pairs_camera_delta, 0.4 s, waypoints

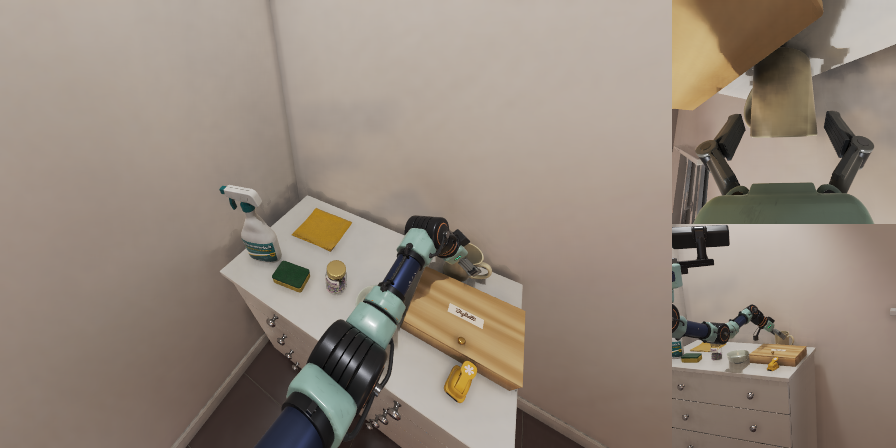R 361 94 637, 70 33 63, -29 -68 67, 96. Base. Camera 598, 0 -70 -71

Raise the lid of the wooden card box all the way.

position x=+2 y=+1 z=+2 rotation rx=+0.1 ry=-0.1 rz=-0.1
